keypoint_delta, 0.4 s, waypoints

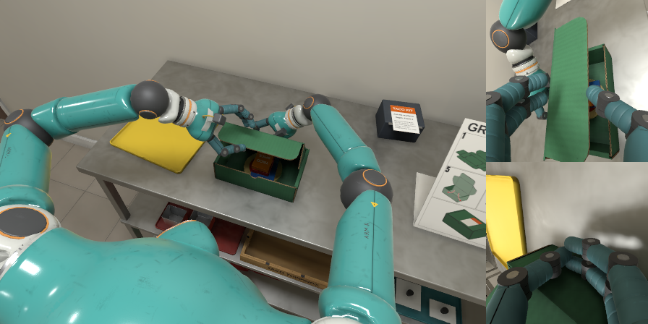R 45 733 673, -63 74 24, 70 67 -22, 0, tips 0 -3 145, 12 5 146, -12 5 146. L 4 551 513, 77 61 18, -29 58 -76, 40, tips 0 29 145, 12 -28 146, -12 -29 147. Base. Camera 1633, 0 79 62, 100 0 0

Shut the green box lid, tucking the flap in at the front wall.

R502500500498500501498500501t500501499i500500499m500499499 L551478499467527528469521536t500500500i500500500m500501500 B500500500
